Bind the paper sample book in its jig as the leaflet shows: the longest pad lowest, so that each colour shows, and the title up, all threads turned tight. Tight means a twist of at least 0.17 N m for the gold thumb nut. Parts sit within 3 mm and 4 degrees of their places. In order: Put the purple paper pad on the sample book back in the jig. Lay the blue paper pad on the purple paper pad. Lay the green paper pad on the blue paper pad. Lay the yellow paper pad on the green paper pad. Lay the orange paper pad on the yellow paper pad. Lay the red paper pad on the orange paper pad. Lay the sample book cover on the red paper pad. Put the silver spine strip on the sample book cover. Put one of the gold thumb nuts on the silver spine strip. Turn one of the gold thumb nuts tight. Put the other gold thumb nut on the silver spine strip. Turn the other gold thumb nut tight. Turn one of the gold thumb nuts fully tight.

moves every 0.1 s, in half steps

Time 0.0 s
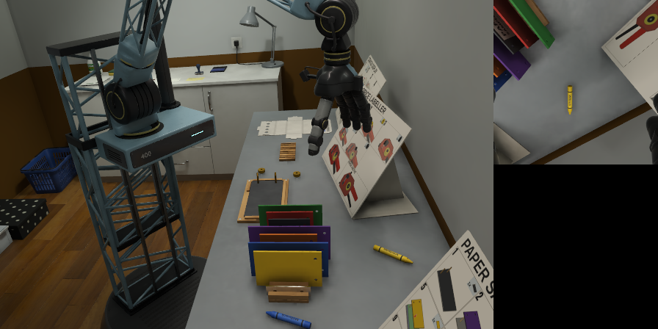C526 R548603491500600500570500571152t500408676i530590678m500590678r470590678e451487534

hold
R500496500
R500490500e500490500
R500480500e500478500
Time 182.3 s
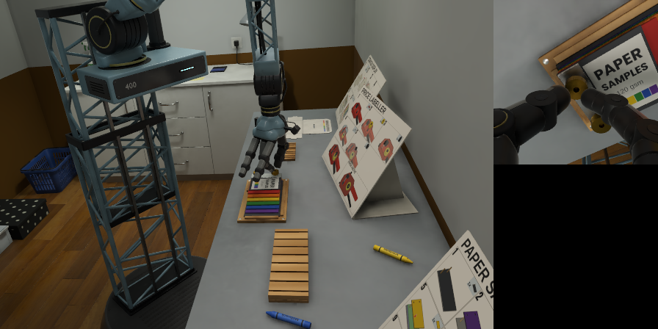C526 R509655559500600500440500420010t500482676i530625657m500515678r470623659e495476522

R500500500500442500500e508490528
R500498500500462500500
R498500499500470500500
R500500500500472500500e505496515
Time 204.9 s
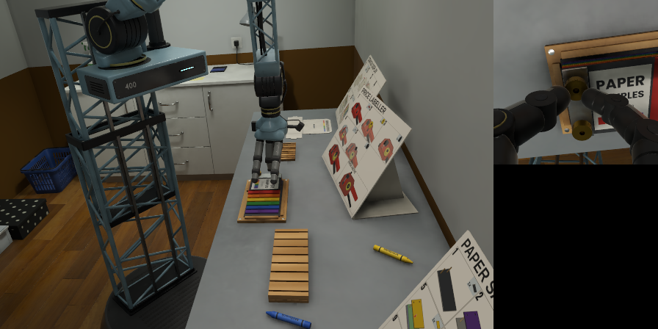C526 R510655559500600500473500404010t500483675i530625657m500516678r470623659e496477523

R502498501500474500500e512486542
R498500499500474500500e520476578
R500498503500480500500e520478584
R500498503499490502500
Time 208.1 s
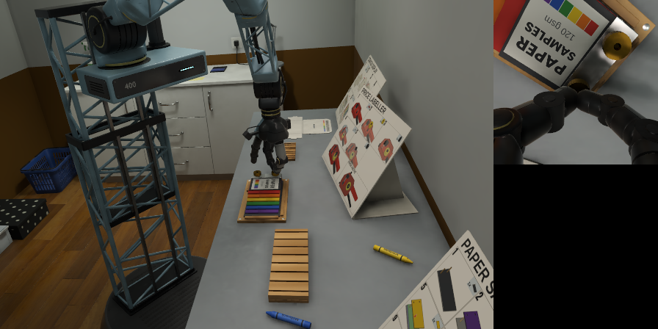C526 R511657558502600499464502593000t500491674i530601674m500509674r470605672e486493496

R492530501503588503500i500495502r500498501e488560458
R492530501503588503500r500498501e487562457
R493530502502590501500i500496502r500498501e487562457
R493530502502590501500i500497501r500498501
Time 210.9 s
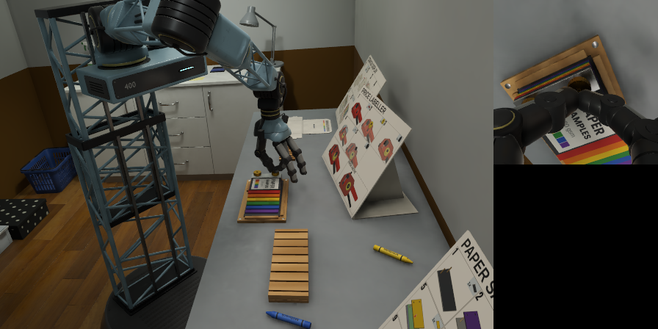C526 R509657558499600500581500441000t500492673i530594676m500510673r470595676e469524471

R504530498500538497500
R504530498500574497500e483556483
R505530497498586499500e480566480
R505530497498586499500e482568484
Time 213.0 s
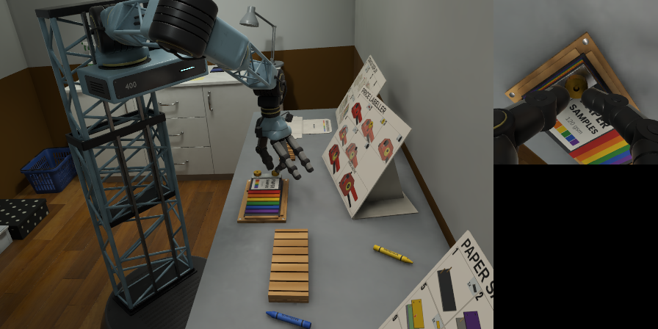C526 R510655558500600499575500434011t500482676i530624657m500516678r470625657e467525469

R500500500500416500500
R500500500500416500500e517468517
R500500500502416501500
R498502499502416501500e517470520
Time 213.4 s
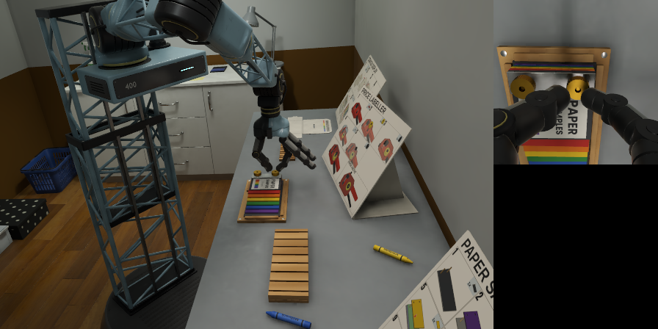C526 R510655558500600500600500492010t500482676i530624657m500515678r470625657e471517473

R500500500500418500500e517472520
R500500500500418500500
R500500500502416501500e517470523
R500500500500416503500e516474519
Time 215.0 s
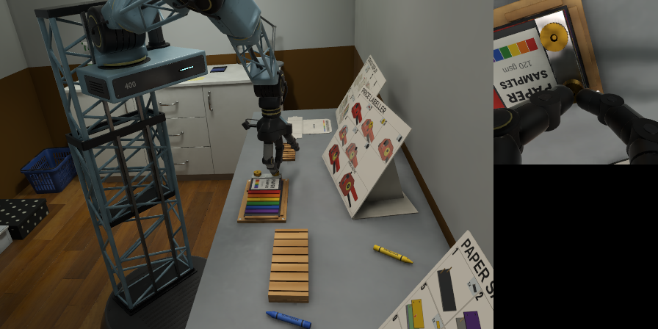C526 R510656559501600500544499590002t500486676i530624657m500511677r470625657e478506482

R499534492499536502500e497544485
R499534492499568502500e491560477
R500534494499584502500t500501499e488562471
R497534497500588500500e485564471
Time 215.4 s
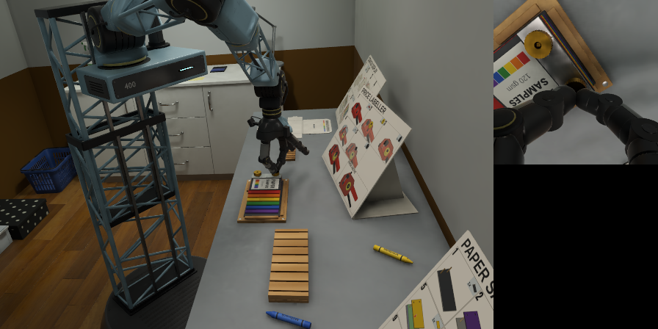C526 R511656558500600500576500565000t500489676i530624657m500509676r470625657e476511478

R497534497500586500500t500501500m500503502e485562474
R496532499500558500500t500506498i500498502m500497499r500498501e493550483
R496532499500524500500t500510497i500493506m500491497r500494505e498538490
Rt500512496m500487495r500493506
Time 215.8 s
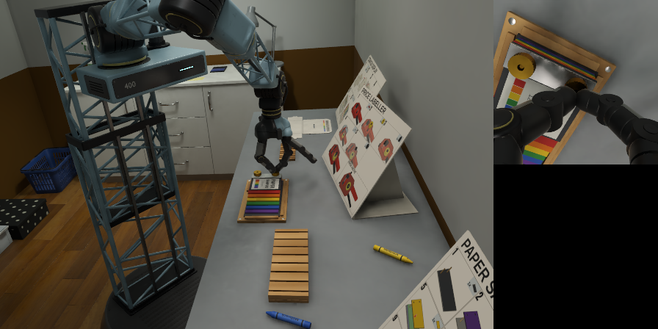C526 R510656558500600499596500529000t500489675i530622659m500509675r470622659e473517475

Ri500492506r500492506
R500530500500504500500i500492506r500492506
R502530501500530500500i500492506r500492506
R502530501501564498500i500492505m500487496r500492505e487552481
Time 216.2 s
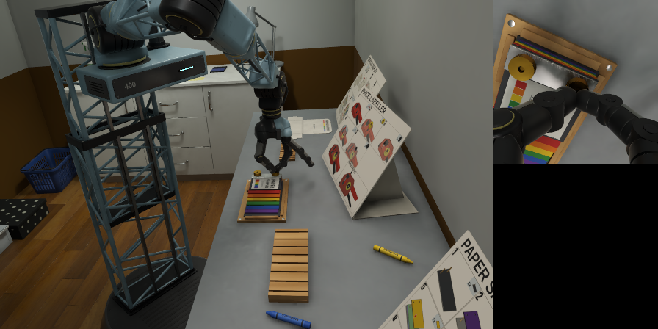C526 R510656558500600499598501520000t500490674i530612667m500508674r470613667e473517475

R500530503501582498500i500492505r500492505e483564477
R502530504501588498500i500493504r500492505e480566475
R503530505500588497500i500492504r500492505e483568480
R503530505500566497500r500493504
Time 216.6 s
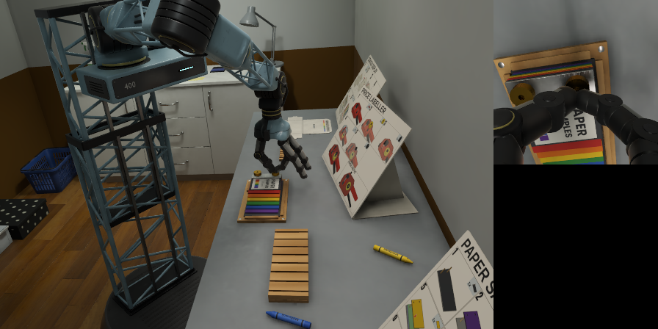C526 R510656557499600499591501460000t500491674i530603672m500508674r470603673e468526470

Ri500494503r500496502
Ri500494503
Rr500498500
R507530504500504497500
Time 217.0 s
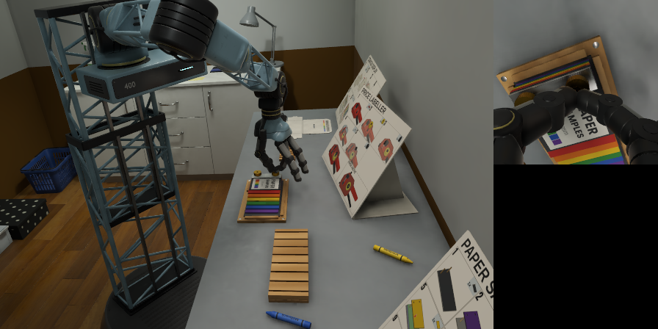C526 R509656557499600499586500449000t500491674i530596676m500508674r470598675e467528469

R507530504500526497500r500497501
R507530504500558497500r500497501e488552487
R507530504501580496500e479564482
R509530502500588497500e479572484
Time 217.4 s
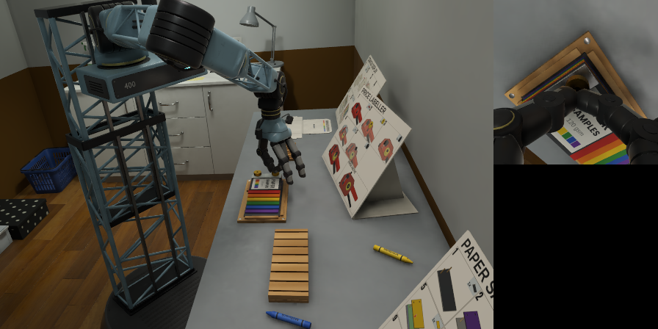C526 R509656558499600500563500422000t500490674i530595676m500508675r470595676e464533467

R509530502500588497500e479570487
R510530501498572496500e484560491
R510530498497540497500
hold
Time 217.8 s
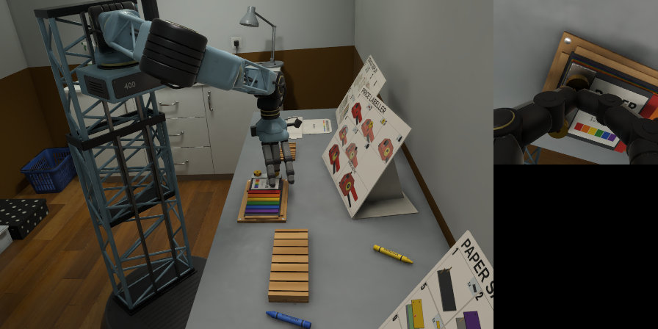C526 R509656558499600500520500402000t500490674i530595676m500508675r470594676e461540465

R511530496498504499500
hold
R511530496498520499500
R511530496497554497500
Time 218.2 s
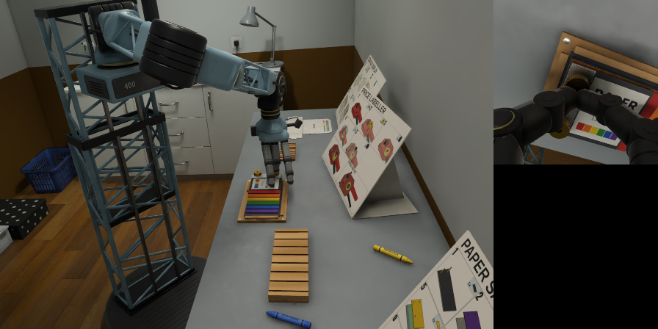C526 R509656558499600500515501401000t500490674i530595676m500508675r470594676e460541465

R511530496497570497500e484560494
R511530494497546497500e490546496
R511530494498518499500e499528502
hold
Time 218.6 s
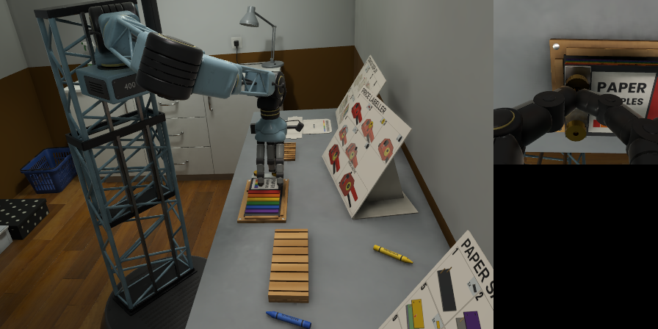C526 R509656559499600501484501401000t500490674i530595676m500508675r470594676e458547463

hold
R509524492t500509496i500501499m500488496r500501500
R511516494t500504499i500510495m500494499r500511495
R511510494t500497501i500517491m500502502r500520489
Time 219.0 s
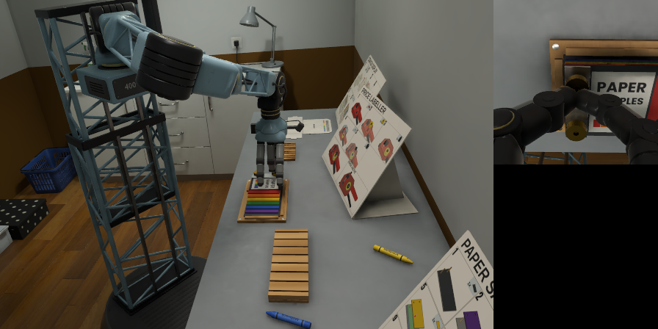C526 R509656558499600501483501401000t500490675i530600674m500508675r470600674e457546463

R510504495t500493501i500522487m500507503r500522487
R505496497t500492501i500517488r500518487
R501490498498494499500t500493501i500512491m500507503r500512490
R500492500498464499500t500496501m500505502r500505495e509480505
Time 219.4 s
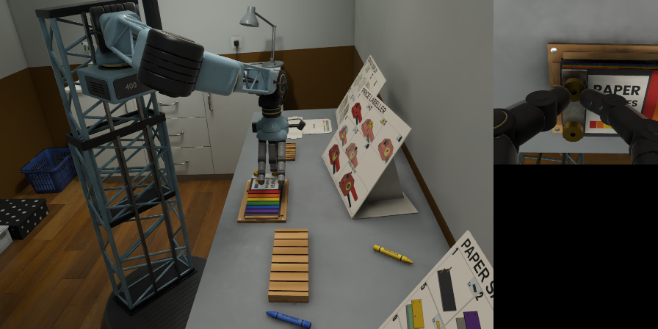C526 R510655558500600500488500401009t500482676i530619662m500514678r470619662e458545463

R500498500500432500500t500499501m500502501e515470507
R500500500500418500500i500505496r500508493
R497500500500416500500t500501500i500504496e518458510
R500498500500416500500r500505496
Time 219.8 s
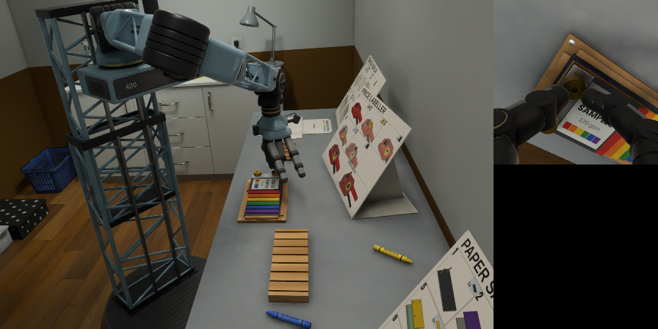C526 R510654558501600500547499412011t500482676i530623658m500516678r470625657e462536465

R500502500502418501500e518466513
R501502498500418503500
R498500499500418500500e517468514
R499500502500418500500
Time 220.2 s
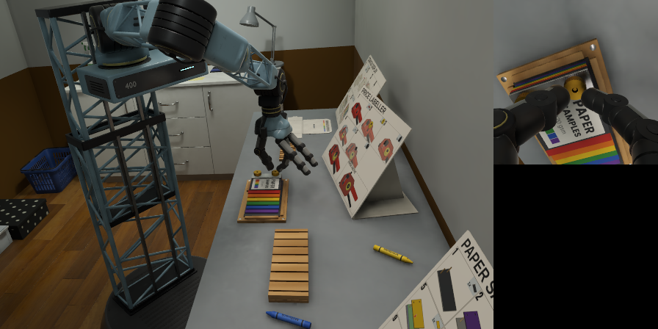C526 R510655558500600499590499457010t500482676i530625657m500516678r470624657e466528468

R498500499502418501500e515468516
R501500498502418501500
R500500500500418500500e515472516
R499498502500418500500
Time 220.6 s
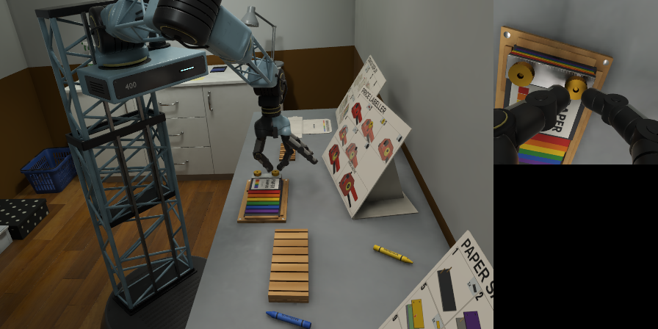C526 R510655558501600500598500518010t500482676i530625657m500516678r470624657e469521472

R500500500500420503500e517472517
R500500500500444503500
R501500498500476500500
hold
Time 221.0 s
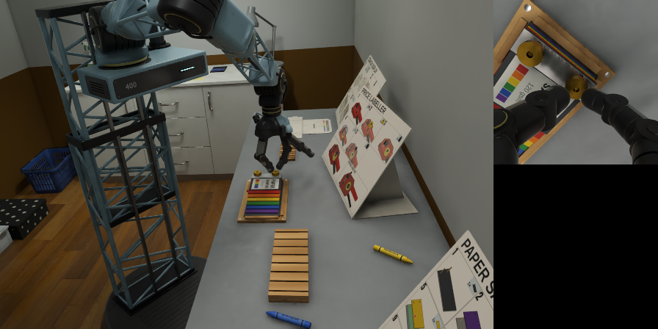C526 R510654558500600499587500550010t500482676i530625657m500516678r470624657e472516474

hold
R499512502t500501500m500499500
R497522503t500505500m500495500
R499522502t500506500m500494500
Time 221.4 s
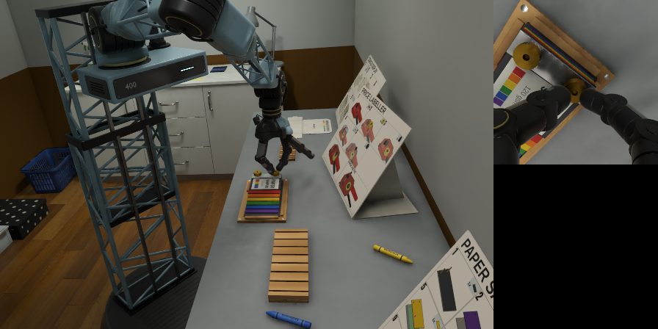C526 R511656558501600500587500550007t500483676i530625657m500514677r470624657e472517474

R496520499t500506500m500501501
R496526499t500507499
R496530499500506503500t500503499m500499500
R497530500500536500500t500506497i500497503m500492498r500498501e495542488
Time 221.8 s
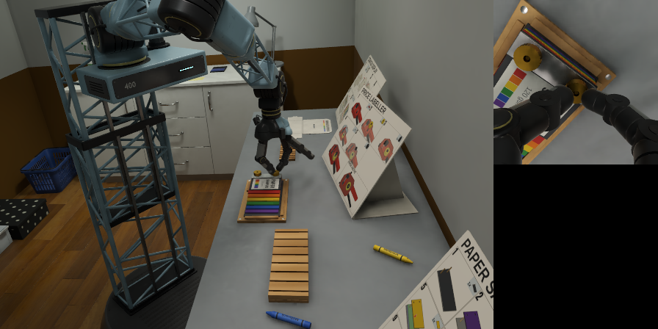C526 R510656558501600500589500545007t500486676i530625657m500516677r470624657e472518474

R500528500500568500500t500510496i500493506m500485496r500494505e487556481
R500528497500582500500t500511495i500493506m500482494r500493506e486562483
R498528496499586502500t500509497i500492506r500492506e484562481
R498528499500586500500i500492506r500492506e483564483
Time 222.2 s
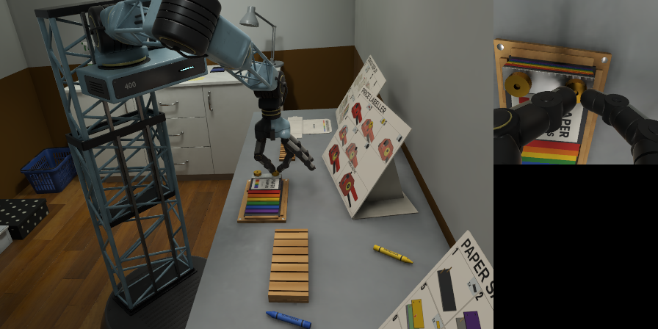C526 R510656558500600499599499488003t500489674i530616664m500515676r470616664e469525470

R497528500502560501500i500492506r500492506
Ri500492505r500492505
Ri500492505r500492505
R500528503500504500500i500492505r500492505
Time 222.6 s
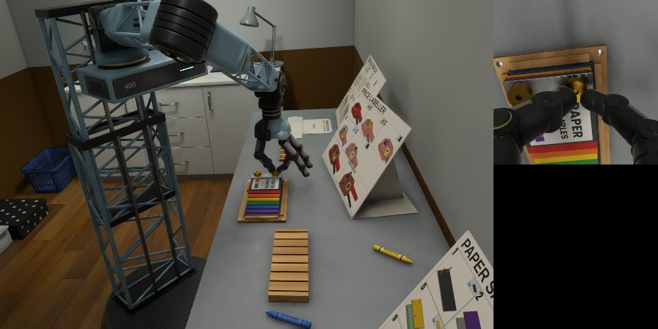C526 R510656558500600499596500471003t500489674i530606670m500515676r470606671e467529469

Ri500492505r500492505
Ri500492504r500493504
R500528503502506501500
R500528503501532498500
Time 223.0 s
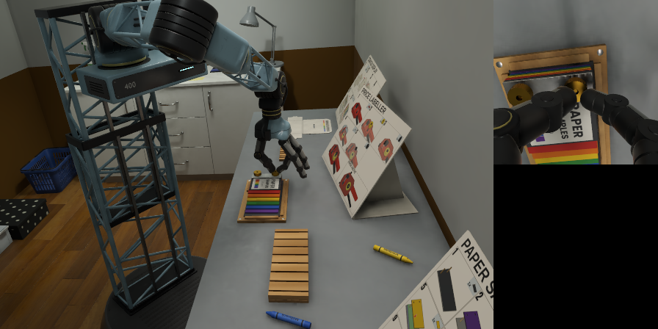C526 R510656558500600499595500468003t500489674i530597675m500515676r470599675e467529469

R500528503501566498500i500497501r500498500e483554486
R500528503501586498500e478572483
R503528505500590500500i500498501r500498501e482570487
R505528507500588500500m500482494r500498501e484570491
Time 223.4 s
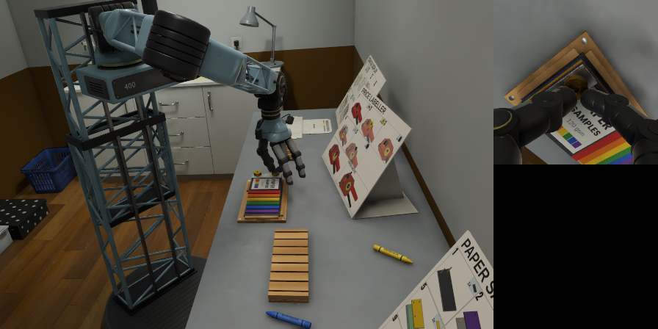C526 R509656558499600499561500420003t500489674i530595676m500515677r470597675e462537466

R506528505500566497500
R503528503500534497500
hold
R506530502
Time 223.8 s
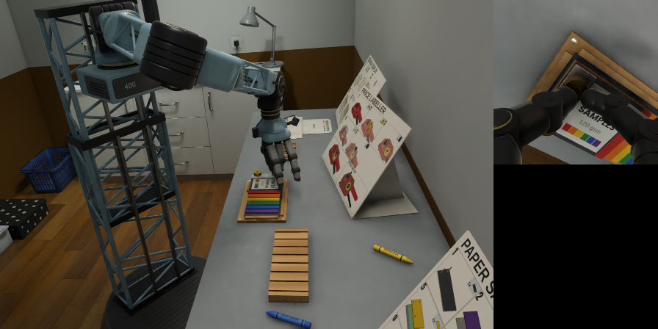C526 R509656558500600499542499409003t500489674i530595676m500515677r470595676e460541465

hold
R506528502500524500500
R506530502500560500500e487552494
R504530501501582498500e477568493
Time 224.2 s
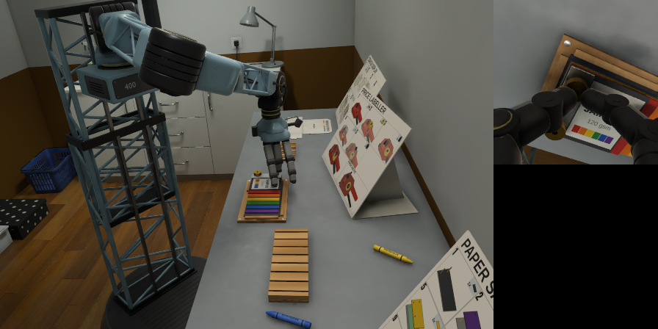C526 R510656558500600500517500401003t500489674i530595676m500515677r470595676e459544464

R503530500501588498500e474570493
R503530500500574500500e481560497
R506530500500540500500e490546502
hold
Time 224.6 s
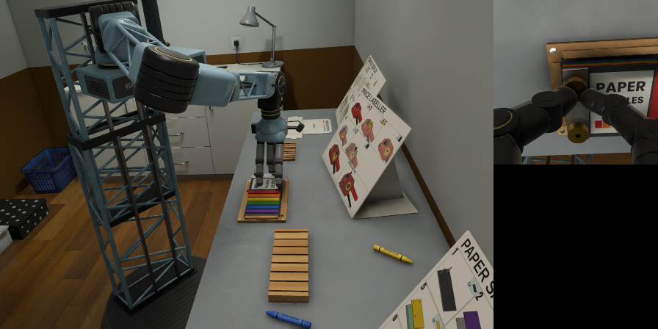C526 R510656558500600500477500403003t500489674i530595676m500515677r470595676e455553463

hold
hold
R504522498t500508498i500502499m500483495r500502499
R504516498t500502499i500513493m500489497r500513493
R504510498t500496501i500524485m500498500r500524485
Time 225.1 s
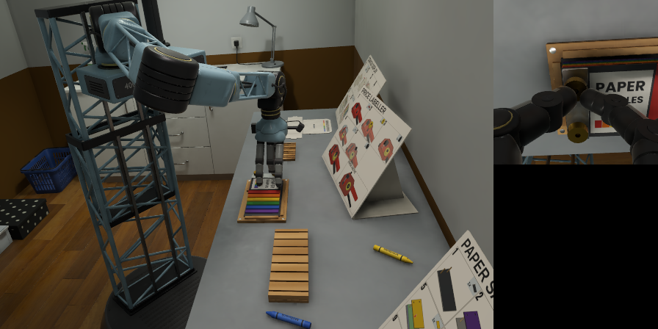C526 R510656558500600500477500403002t500489674i530598675m500514677r470598675e455553462

R504502498t500494501i500522486m500501501
R504494501t500493502i500515489r500515489
R502490501498496499500t500493502i500509493m500503502r500509493
R500490500498466499500t500497501i500506495m500501501r500506495e510478504
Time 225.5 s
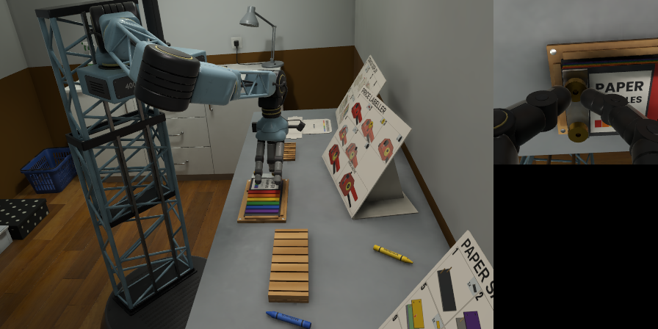C526 R510655558500600500478500403009t500483676i530621660m500515678r470621660e455551463

R500496500500432500500r500504497e516466506
R500500500502416501500t500501500
R500502500500414503500e522456508
R498500499499414502500
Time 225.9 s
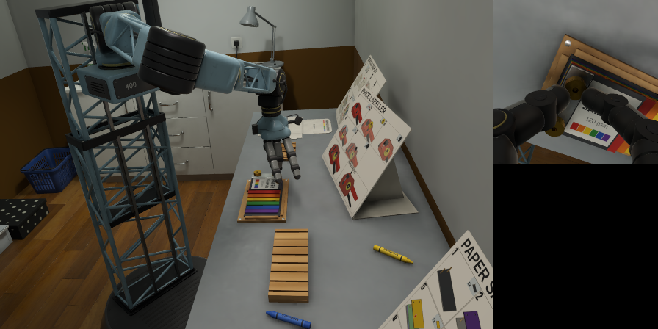C526 R510655558500600500534500406010t500482676i530624657m500516678r470625657e459542464

R500500500500416500500e518462507
R500500500502418501500
R500500500502418501500e516466512
R500500500502418501500
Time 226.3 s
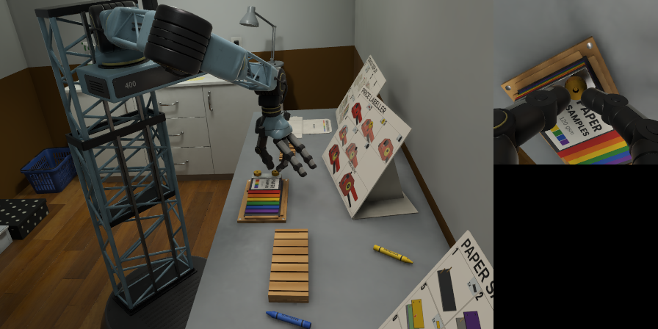C526 R510654558500600499584500445010t500482676i530624657m500516678r470625657e463534466

R498500499502418501500e517464514
R498498499500418500500
R500502500500418500500e518470516
R502500501500418500500
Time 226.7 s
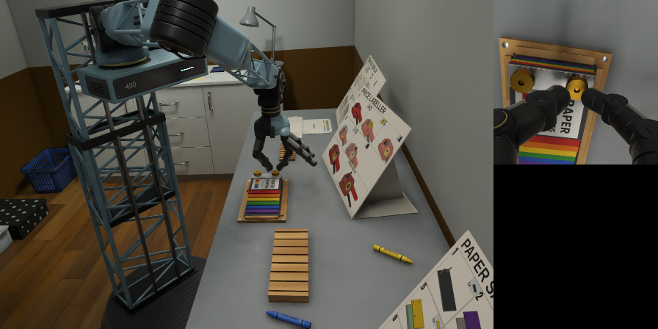C526 R510654558500600499600500505010t500482676i530624657m500516678r470625657e467525470

R500500500502420501500e515472516
R498500499502446501500
R500500500500480500500
hold
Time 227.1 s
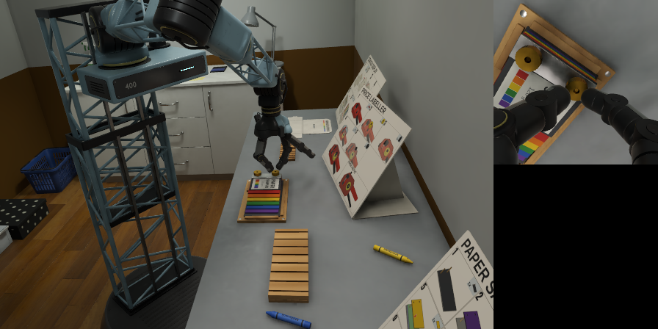C526 R510654558500600500590500544010t500482676i530624657m500516678r470625657e469521472

R500500500500500500500
hold
hold
R500512500t500501500m500498500
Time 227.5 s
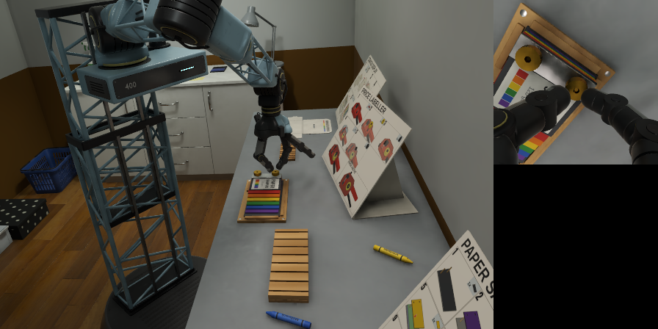C526 R510654558500600500590500544010t500482676i530624657m500516678r470625657e469521472

R500522500t500504500m500495500
R498520499t500505500m500494500
R497520497t500505500m500501501
R495524496t500506500
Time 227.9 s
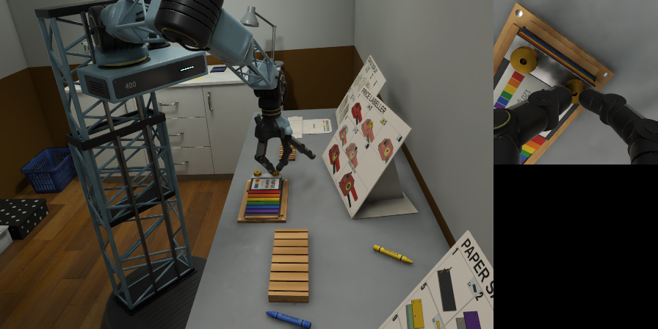C526 R511656559501600500590499544006t500484676i530624657m500513678r470625657e470522472

R497528497499506502500
R498528499499536502500t500506500m500501501e497542492
R500528497502568501500t500504498i500499501m500495499r500498501e485556484
R500530497502584501500t500507497i500494505m500488496r500494505e482560481
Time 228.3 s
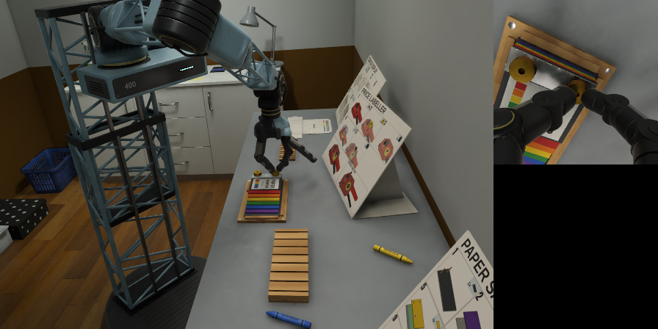C526 R510656558500600500598500520004t500489675i530624657m500516677r470624657e468526470

R501530498500586500500t500509495i500493506m500482493r500493506e482568484
R500528497498584499500i500492506r500492506e482566484
R500528500500560500500i500492506m500483494r500492506
Ri500492506r500492506
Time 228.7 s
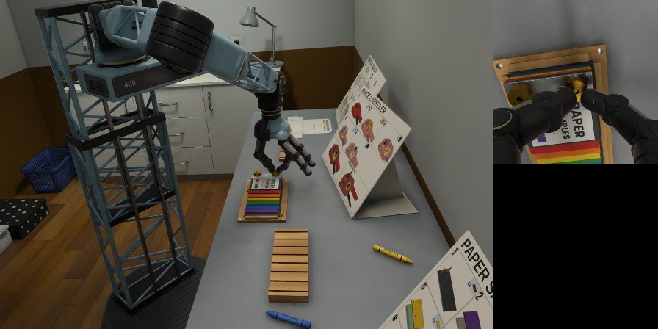C526 R510656558500600499594500465003t500489674i530616664m500515676r470615665e464534467

Rt500509497i500492505r500492505
Ri500492505r500492505
R500528503500506500500i500492505r500492505
R500528503500534500500i500492505r500492505
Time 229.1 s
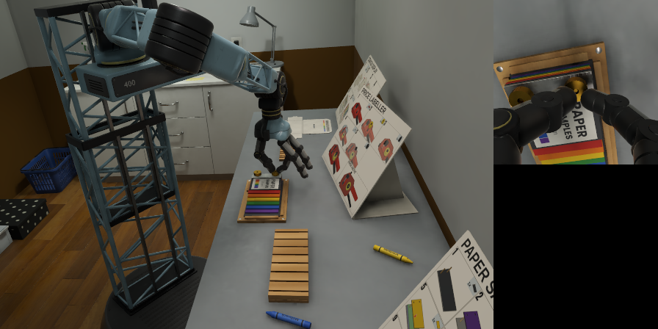C526 R510656558500600499593500464003t500489674i530606670m500515676r470606671e464534467

R500528503501568498500i500492504r500492504e481556489
R502528504501588498500i500493504r500494503e475570486
R503528505501592498500i500494503r500495502e475574489
R506528505498590499500e480572493
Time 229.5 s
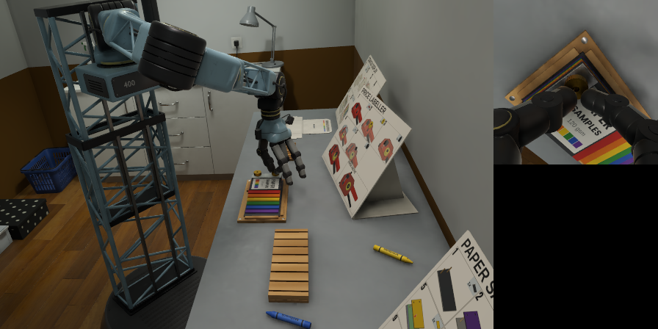C526 R509656557499600500559500420003t500489673i530597675m500516677r470598675e459543464

R509526505498562499500
R512526505500528497500
hold
hold
